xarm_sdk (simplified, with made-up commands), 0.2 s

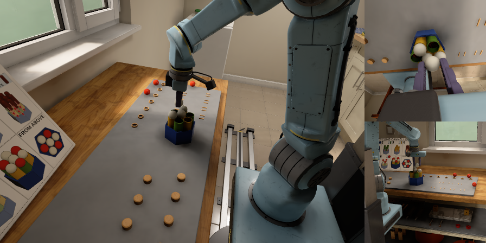R 414 -115 150, 1 -1 -100, 12 -99 1, 27. Base. Camera 291 450 495, 15 -80 -59, -97 -24 8
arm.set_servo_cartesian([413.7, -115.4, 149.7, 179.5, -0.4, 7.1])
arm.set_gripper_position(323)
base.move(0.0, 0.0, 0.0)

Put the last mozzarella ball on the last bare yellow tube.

arm.set_servo_cartesian([383.5, -96.9, 152.7, 179.5, -0.4, -0.9])
arm.set_gripper_position(312)
base.move(0.0, -0.2, 0.0)
